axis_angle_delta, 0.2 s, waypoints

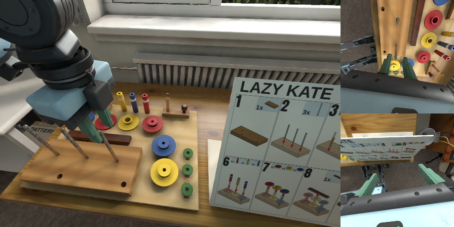R 320 -417 343, 0 0 -100, 0 -100 0, 110. L 428 127 175, 1 1 -100, 95 -32 0, 30. Base. Head -3 46. Camera 241 -4 409, 69 -3 -72, -5 -100 0

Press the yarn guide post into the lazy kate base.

right position: 0.0 0.0 0.0
left position: 2.2 -1.6 3.9; rotation: -0.13 -0.48 -0.87 0.7
base: 0.0 0.0 0.0
head: -0.6 -0.5
